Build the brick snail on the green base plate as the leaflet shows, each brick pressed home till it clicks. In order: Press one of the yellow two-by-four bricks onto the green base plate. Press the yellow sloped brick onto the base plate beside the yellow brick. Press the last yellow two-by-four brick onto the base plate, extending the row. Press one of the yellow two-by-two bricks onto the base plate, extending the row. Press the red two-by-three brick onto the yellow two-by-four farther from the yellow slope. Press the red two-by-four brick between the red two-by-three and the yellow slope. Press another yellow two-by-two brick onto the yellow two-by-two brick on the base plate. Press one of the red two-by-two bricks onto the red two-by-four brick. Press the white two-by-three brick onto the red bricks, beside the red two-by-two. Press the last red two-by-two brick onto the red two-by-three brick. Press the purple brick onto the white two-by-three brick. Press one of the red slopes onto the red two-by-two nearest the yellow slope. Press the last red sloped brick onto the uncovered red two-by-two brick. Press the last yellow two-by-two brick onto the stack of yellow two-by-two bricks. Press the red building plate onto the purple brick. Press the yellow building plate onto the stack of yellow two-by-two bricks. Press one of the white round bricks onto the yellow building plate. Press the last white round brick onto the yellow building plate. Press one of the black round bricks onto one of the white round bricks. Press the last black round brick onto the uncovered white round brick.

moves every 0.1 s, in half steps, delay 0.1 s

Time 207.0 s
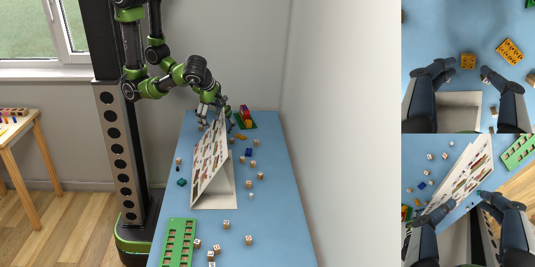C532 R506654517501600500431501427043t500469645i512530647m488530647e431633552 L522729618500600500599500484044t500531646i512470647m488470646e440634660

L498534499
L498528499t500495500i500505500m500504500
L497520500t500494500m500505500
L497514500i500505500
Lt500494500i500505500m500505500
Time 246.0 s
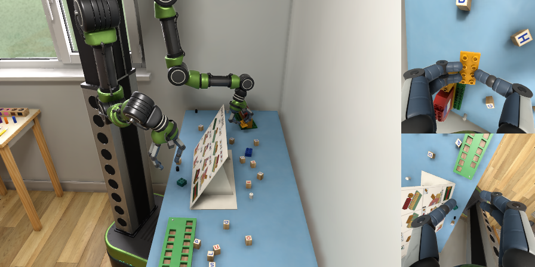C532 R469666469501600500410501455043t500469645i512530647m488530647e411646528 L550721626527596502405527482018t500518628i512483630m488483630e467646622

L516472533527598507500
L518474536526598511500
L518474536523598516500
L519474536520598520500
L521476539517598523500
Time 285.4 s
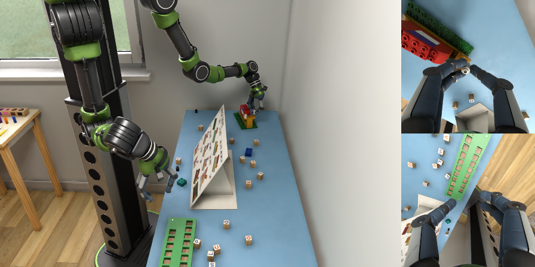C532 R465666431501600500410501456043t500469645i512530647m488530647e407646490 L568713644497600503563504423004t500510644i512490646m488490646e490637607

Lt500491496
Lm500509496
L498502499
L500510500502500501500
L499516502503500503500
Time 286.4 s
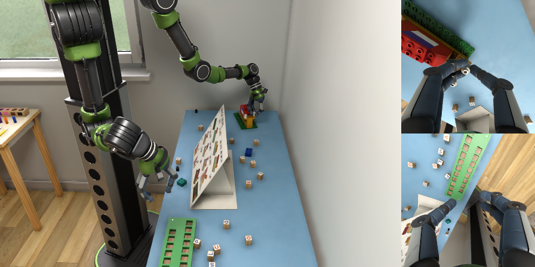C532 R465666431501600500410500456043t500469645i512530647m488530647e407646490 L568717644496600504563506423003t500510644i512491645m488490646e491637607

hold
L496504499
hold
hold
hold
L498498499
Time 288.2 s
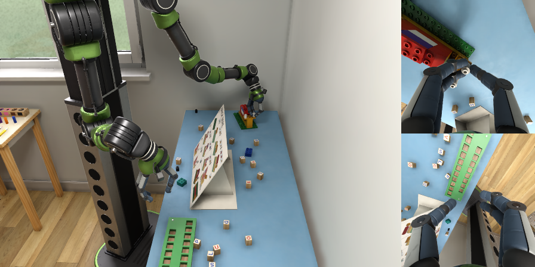C532 R465666431501600500410501456043t500469645i512530647m488530647e407646490 L567718644497600503563504423003t500510644i512491645m488490646e491637607

hold
L500494500
L498496499
L498498499
L496500499
L496502499
L497502497
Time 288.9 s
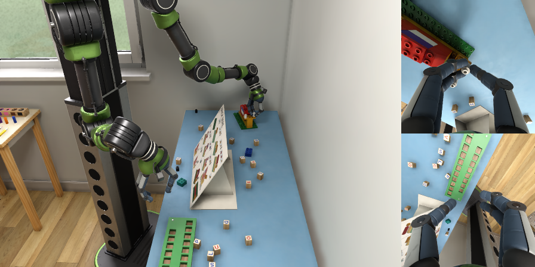C532 R465666431501600500410501456043t500469645i512530647m488530647e407646490 L567718644497600503563504423003t500510644i512491645m488490646e491637607

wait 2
L498498499
L498496499
L500494500
L500494500498500499500
L500496500
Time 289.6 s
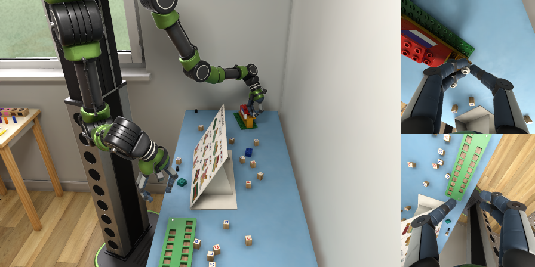C532 R465666431501600500410500456043t500469645i512530647m488530647e407646490 L567718644497600503563504423003t500510644i512491645m488490646e491637607

L498498499
L496500499
L496502499
hold
L498502499
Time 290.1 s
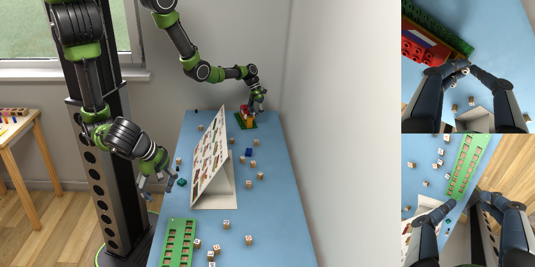C532 R465666431501600500410501456043t500469645i512530647m488530647e407646490 L567718644497600502563503423003t500510644i512491645m488490646e491636608

hold
hold
hold
L496498499
L498496499
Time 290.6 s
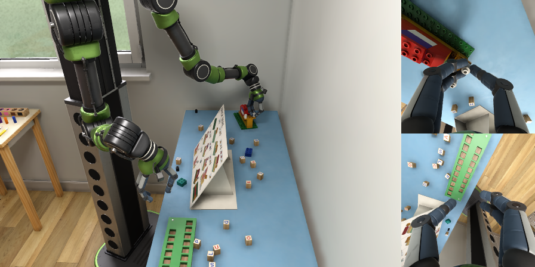C532 R465666431501600500410501456043t500469645i512530647m488530647e407646490 L567718644497600502563504423003t500510644i512491645m488490646e491636608

L498494499
L500494500
L498496499
L498498499
L496500499t500492497
L496502499
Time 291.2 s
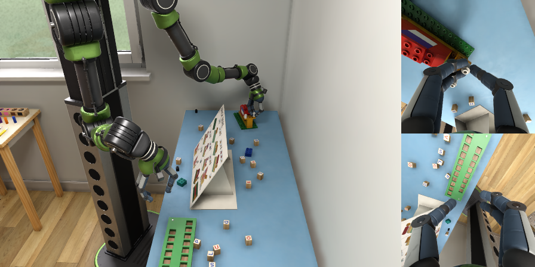C532 R465666431501600500410501456043t500469645i512530647m488530647e407646490 L567717644497600502563504423003t500510644i512491645m488490646e491637608

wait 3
L498498499
L498496499
L498494499
hold
hold
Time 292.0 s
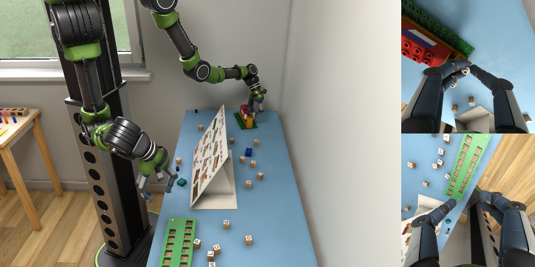C532 R465666431501600500410500456043t500469645i512530647m488530647e407646490 L567717644497600502563504423003t500510644i512491645m488490646e491637608

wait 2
L498498501
L498500501
hold
L498502501
hold
L498502499
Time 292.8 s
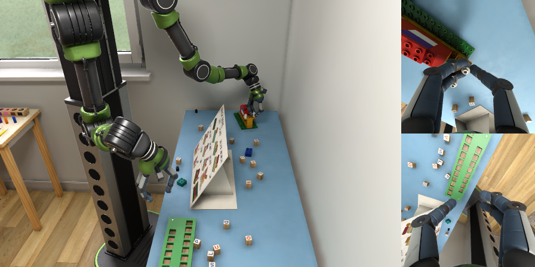C532 R465666431501600500410501456043t500469645i512530647m488530647e407646490 L567718644497600502563504423003t500510644i512491645m488490646e491636608

hold
hold
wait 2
L498502499
L498504499
L498504499
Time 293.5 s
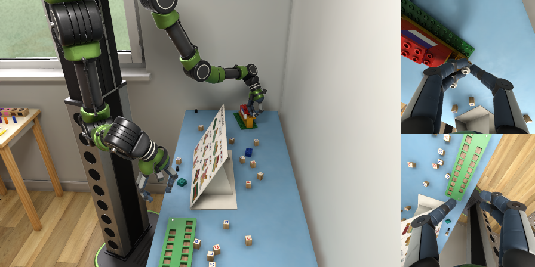C532 R465666431501600500410501456043t500469645i512530647m488530647e407646490 L567718644497600502563504423003t500510644i512491645m488490646e491636608

L498506499t500494498i500505498m500507497
L498502499t500498499i500502499m500502499
L498498499t500501500i500499500m500499500
Lt500502500i500498500m500498500
L498496499t500503500i500496500m500496500
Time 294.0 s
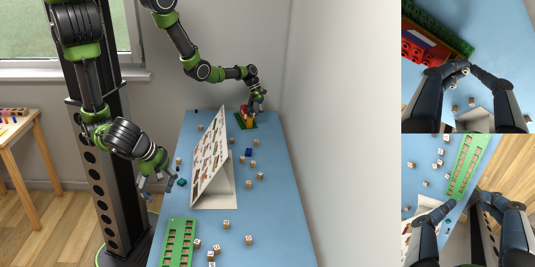C532 R465666431501600500410501456043t500469645i512530647m488530647e407646490 L567718644497600502563504423005t500512644i512491645m488489645e491636608

L498486499t500504500i500495500m500495500
L498472499501500498500t500506501i500492501m500494501
L495458503494500492500t500506501i500492502m500494501
L492452506487500486500t500502501i500496502m500498501
L481458518478500482500t500496499i500502500m500503499
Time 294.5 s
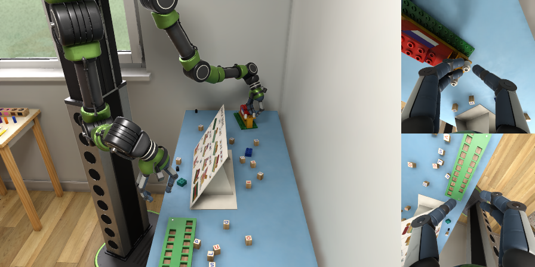C532 R465666431501600500410500456043t500469645i512530647m488530647e407646490 L567714645499600501563501423019t500518645i512482646m488482646e489637608

L475468526473500476500t500498500i500503500m500503500
L477480525478500482500t500497499i500503499
L484488514t500493498i500506499m500505499
Lt500499500i500501500m500501500
Lt500502501
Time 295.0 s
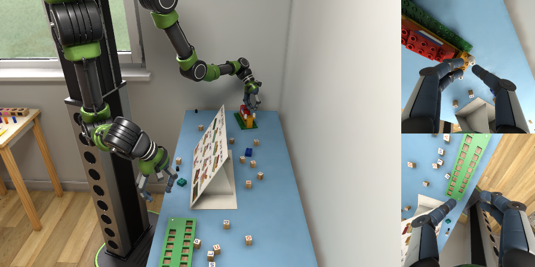C532 R465666431501600500410501456043t500469645i512530647m488530647e407646490 L564709648510599487562484424009t500513644i512486646m488486646e486637611

Li500498501m500498501
L498498499t500503501i500498501
L498500499
L498508501
L498516499
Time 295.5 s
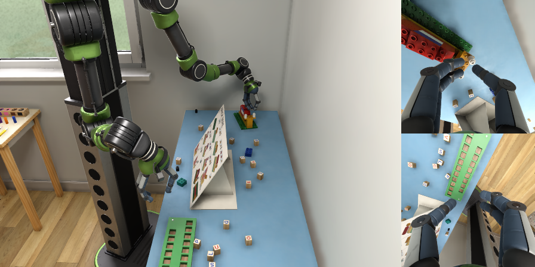C532 R465666431501600500410501456043t500469645i512530647m488530647e407646490 L564709648511599487562483424014t500516645i512485647m488485647e486637611

L498520499
L498520499
L496516499
L496516499
L496514499
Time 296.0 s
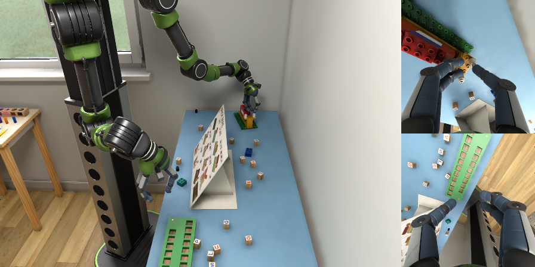C532 R465666431501600500410500456043t500469645i512530647m488530647e407646490 L564713648510599487562483424014t500516645i512485647m488485647e487637612

L497514497
hold
hold
L496506499
L496502499t500502501
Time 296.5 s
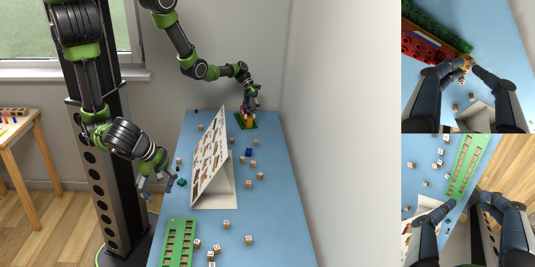C532 R465666431501600500410501456043t500469645i512530647m488530647e407646490 L564714648511598487562483424014t500515645i512485647m488485647e488636612

L496496499
L498488499t500502502
L498474499
L498464499
L496468499t500499499
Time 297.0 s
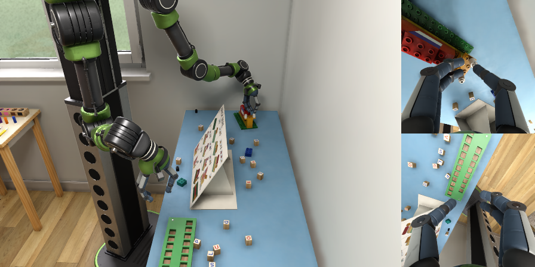C532 R465666431501600500410500456043t500469645i512530647m488530647e407646490 L564711648511599487562483424016t500518647i512485647m488485647e487637611

Lt500499499
hold
hold
hold
L497480495t500504500i500496500m500496500
L497460487501502498500t500506500i500493500m500493500
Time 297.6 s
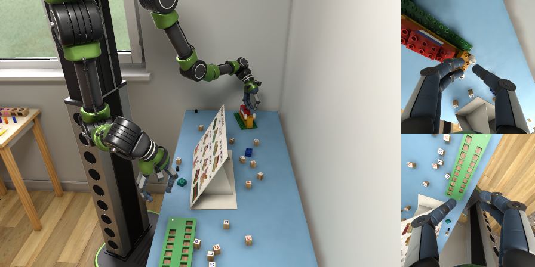C532 R465666431501600500410500456043t500469645i512530647m488530647e407646490 L564709648510599487562483424015t500517646i512485647m488485647e486637611

L493438465502506499500t500506500i500494500
L488422443504510499500
L474416417508516500500
L463416402510518501500
L454418391510522503500
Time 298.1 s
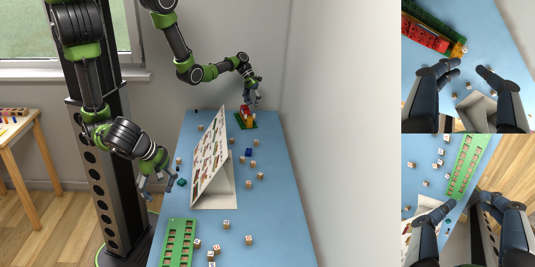C532 R465666431501600500410500456043t500469645i512530647m488530647e407646490 L563698641511599489559485421028t500523646i512478647m488478647e482641604

L449420386512524503500
L451422384512526503500
L454422381512526503500
L453428380512526503500
L444434380509524504500
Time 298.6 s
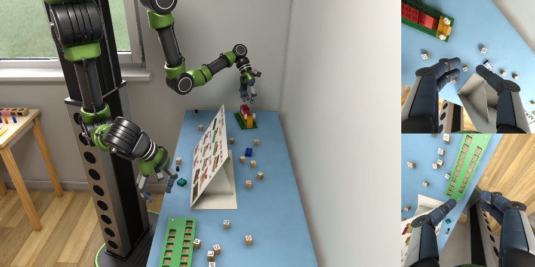C532 R465666431501600500410500456043t500469645i512530647m488530647e407646490 L553681617508600497544494410028t500523646i512478647m488478647e468645589

L434446380510524503500
L425456381508522502500
L419460382508522502500
L419460384508524502500
L423456383510526503500
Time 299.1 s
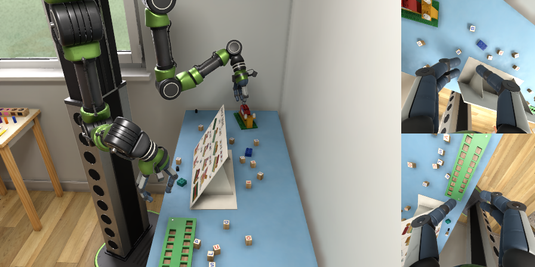C532 R465666431501600500410500456043t500469645i512530647m488530647e407646490 L540671593506600503529501404028t500523646i512478647m488478647e454646582

L425454383509528504500
L423460383511532507500
L416470387511536507500
L408486393508542508500
L401504402506546510500
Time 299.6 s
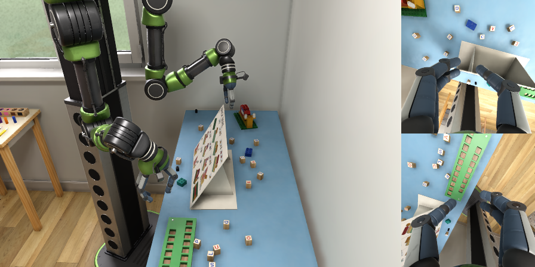C532 R465667431501600500410501456043t500469645i512530647m488530647e407646490 L525664570504599510508510401028t500523646i512478647m488478647e443645584

L396530415503546511500
L393552427501546513500
L394576446499544512500
L400594462497544510500
L407608478494544507500
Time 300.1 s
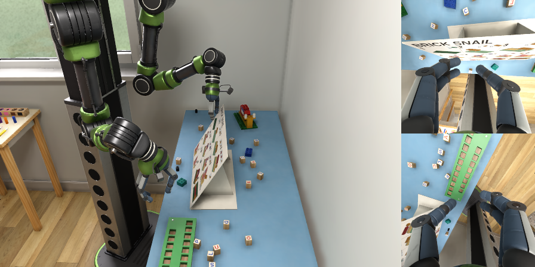C532 R465666431501600500410501456043t500469645i512530647m488530647e407646490 L505671554501599512477512404028t500523646i512478647m488478647e430642593

L411616485492544506500
L412618488491544504500
L412618488489544503500
L412616488489546503500
L414616488487546503500
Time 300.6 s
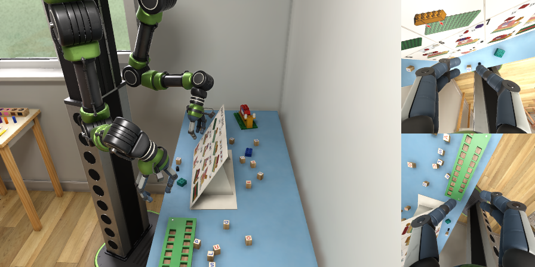C532 R465666431501600500410501456043t500469645i512530647m488530647e407646490 L487694551501600507448506415028t500523646i512478647m488478647e420636604

L415618492489542501500
L418620497492538500500
L425614503494532500500
L433602510496526501500
L449582512498518501500
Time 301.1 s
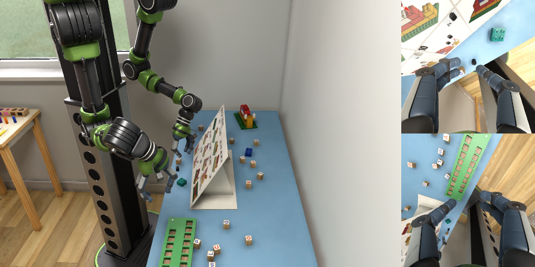C532 R465666431501600500410501456043t500469645i512530647m488530647e407646490 L471718549501600501427501432028t500523646i512478647m488478647e422634614

L463560509
L478536507498506499500
hold
hold
hold
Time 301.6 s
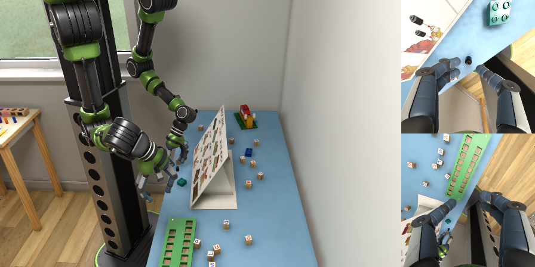C532 R465666431501600500410501456043t500469645i512530647m488530647e407646490 L465727551501600500423501437028t500523646i512478647m488478647e423633616

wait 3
L500500500
hold
hold
L500512500
L498524499
L498534499501500502500
L498536499
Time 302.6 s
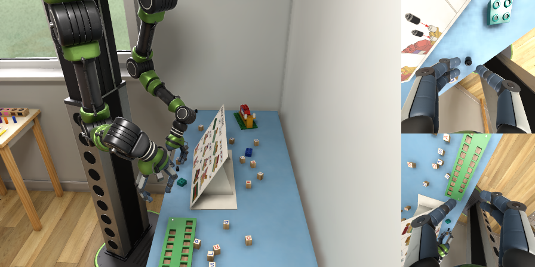C532 R465666431501600500410501456043t500469645i512530647m488530647e407646490 L465730551501600500423501437028t500523646i512478647m488478647e424634615

L500534500
L500528500500500500500t500496500i500505500m500504500
L500520500t500491500i500508500m500508500
L500514500t500496499i500503499m500503499
Lt500497500i500503500m500503500
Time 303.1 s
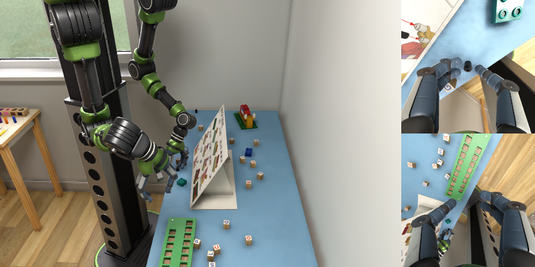C532 R465666431501600500410501456043t500469645i512530647m488530647e407646490 L465735551500600501423500437022t500520646i512481647m488481647e426636614

Lt500495500i500505500m500505500
Lt500496500i500504500m500504500
Lt500495500i500505500m500505500
Lt500497499i500503499m500503499
Lt500492497i500506498m500506498
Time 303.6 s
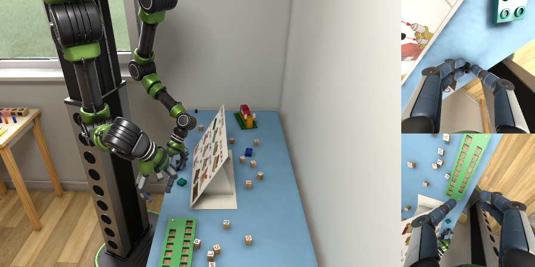C532 R465666431501600500410501456043t500469645i512530647m488530647e407646490 L465736550500600500423500437010t500514645i512487647m488487646e426636613

Lt500488494i500509496m500509496
Li500509496
L498496501t500490496i500510496m500509497
L497480503t500491497
L498460506500504500500i500509497
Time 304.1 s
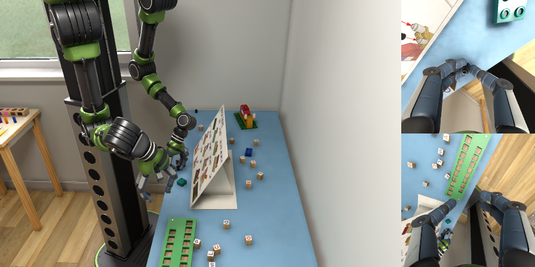C532 R465666431501600500410501456043t500469645i512530647m488530647e407646490 L465736550500600500423500437004t500510644i512489646m488489646e426636613

L505434514499512498500
L510416523499522496500
L516416533500534492500t500492496i500507497m500507497
L522424541501542490500t500493497i500506498
L527438546503548488500t500494498i500505498m500506498
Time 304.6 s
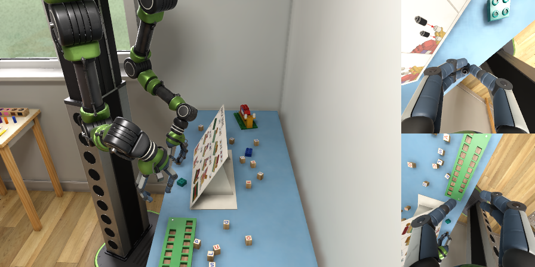C532 R465666431501600500410501456043t500469645i512530647m488530647e407646490 L466724553502600500417501445003t500510644i512490646m488489646e420633614

L529448549505550487500
L530458551508550486500
L530466553508550486500m500505498
L529470557510550486500t500495498i500504498
L528472559512550487500t500496498m500504498
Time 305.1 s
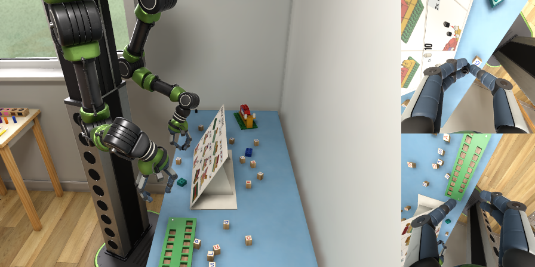C532 R465666431501600500410501456043t500469645i512530647m488530647e407646490 L473713564512599500403512479004t500510645i512490646m488489646e411630608

L530472559514550485500i500503499
L531470557514550485500
L531468556514550487500t500494498i500504499m500506498
L529466555515550489500t500493497i500506497m500507497
L530460551515550489500t500492497i500507497
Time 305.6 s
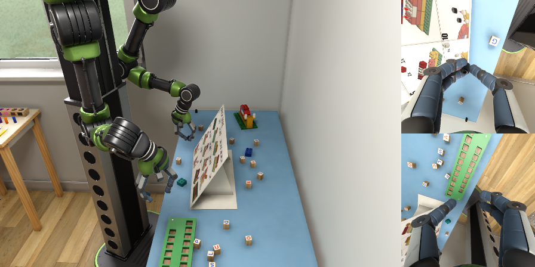C532 R465666431501600500410501456043t500469645i512530647m488530647e407646490 L479707575522598502403522514004t500510644i512490646m488489646e406629603

L531456547515550489500t500493497
L534448544517550492500i500506498
L537442541518550492500
L541436540520548493500
L544434538523548491500
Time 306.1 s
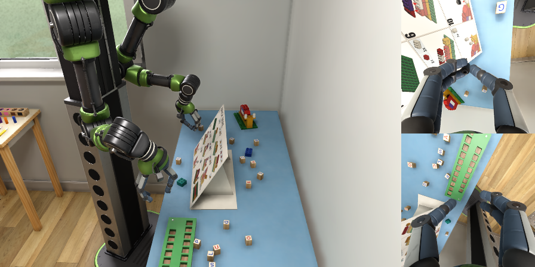C532 R465666431501600500410501456043t500469645i512530647m488530647e407646490 L486698584529596503416524548003t500510644i512490646m488489646e404628599

L548432539525546492500
L550432540528546495500
L551434542530546497500
L549438542533544500500
L548444539534544503500
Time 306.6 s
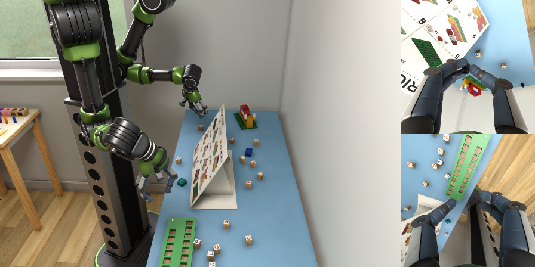C532 R465666431501600500410501456043t500469645i512530647m488530647e407646490 L496684592534594509437516576003t500510644i512490646m488489646e406630598

L547446535534544505500
L549446527533544507500
L550446521535542509500
L556446515536540513500
L565448511536536520500
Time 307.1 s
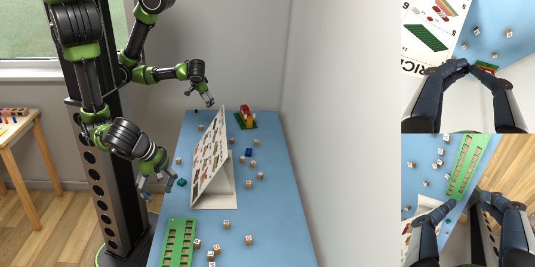C532 R465666431501600500410501456043t500469645i512530647m488530647e407646490 L506674598535592520462494593003t500510644i512490646m488489646e413634598

L588450510531528523500
L614454515527516524500
L628476531514502518500
L629500554498490514500
L610534576485480509500
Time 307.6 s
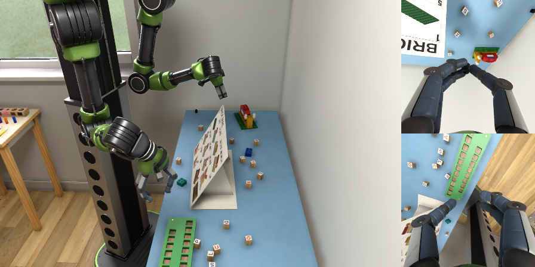C532 R465666431501600500410501456043t500469645i512530647m488530647e407646490 L525666602525592531478474594003t500510644i512490646m488489646e438644587

L589560593476472506500
L567580600471466507500
L551592598469462508500
L547596597467460508500
L550598595467460508500
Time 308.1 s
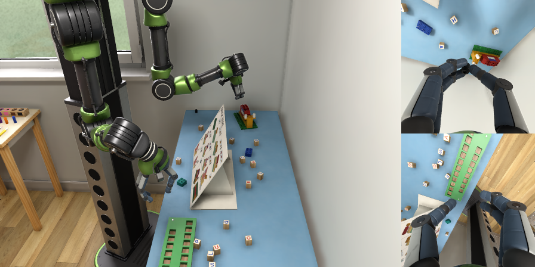C532 R465666431501600500410501456043t500469645i512530647m488530647e407646490 L542679619513597519460487591003t500510644i512490646m488489646e460646583

L555596599469462508500
L557592599471466509500
L550590595475472508500
L536588584482478508500
L519578561
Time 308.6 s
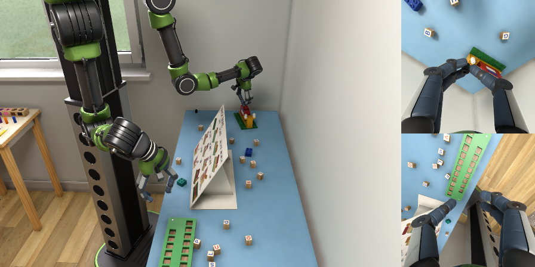C532 R465666431501600500410501456043t500469645i512530647m488530647e407646490 L553698638504600501440502580003t500510644i512490646m488489646e482642593

L507562535493494502500
L500538515
hold
hold
hold
